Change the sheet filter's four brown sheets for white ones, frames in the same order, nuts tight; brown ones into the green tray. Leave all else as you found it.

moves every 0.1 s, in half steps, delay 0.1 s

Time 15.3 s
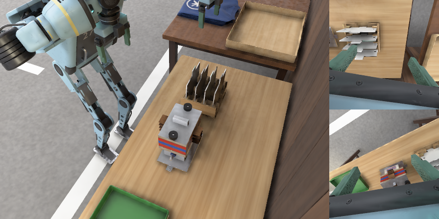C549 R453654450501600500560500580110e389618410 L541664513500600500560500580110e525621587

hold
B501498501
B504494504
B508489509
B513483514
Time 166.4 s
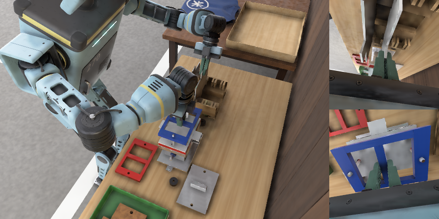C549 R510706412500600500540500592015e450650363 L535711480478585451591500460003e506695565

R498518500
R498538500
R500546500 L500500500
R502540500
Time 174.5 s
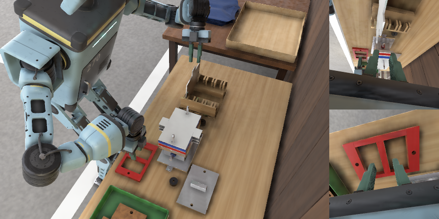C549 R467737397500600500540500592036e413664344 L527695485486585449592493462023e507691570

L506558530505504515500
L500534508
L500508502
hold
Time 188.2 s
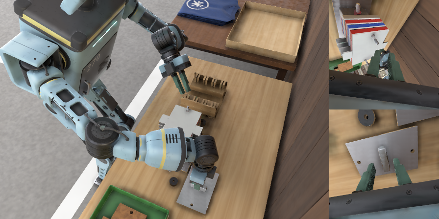C549 R527735365500600500540500592039e451665365 L517690435535572440585449487017e508699527

L542500513516440552500e520454451
L538508512516432548506e534432472
L536514512518426543500e539424482
L532520511516424540507e532426484
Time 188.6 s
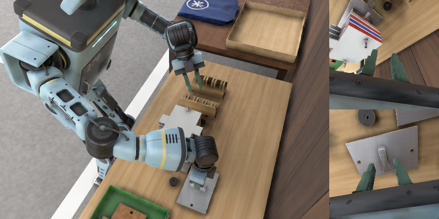C549 R527735365500600500540500592039e451665365 L526692438528590467594482529029e514686519

L529522510516422538500e526430485
L527520510517424536506e522430484
L523526509516430532500e515442485
L521530506512436529504e509454488
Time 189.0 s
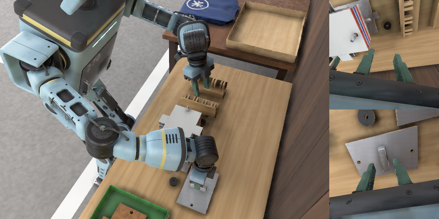C549 R527735365500600500540500592039e450665365 L532698440511599493562498579046e518672516

L517540506511446525500e504468491
L512558502508458520500e503484496
L506586501504478511500e499514504
L504606501502492502500e492540507
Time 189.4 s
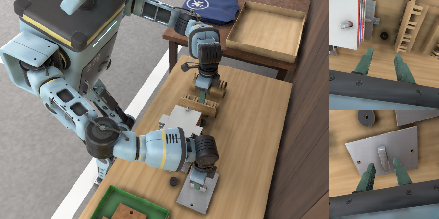C549 R527735365500600500540500592039e451665365 L535710441500600500540500592046e519669515

L500618500e487554505
L500614500e483552503
L500598500
L500574500
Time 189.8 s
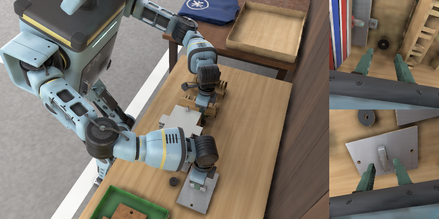C549 R527735365500600500540500592039e450665365 L535734441500600500539500592046e515679515

L498540500
hold
hold
L500500500
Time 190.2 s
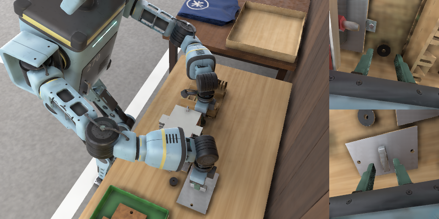C549 R527735365500600500540500592039e451665365 L534739441500600500539500592046e514682515

R500506500 L502506500
R500522500 L500520500
R500536500 L500532498
R500542500 L500538498
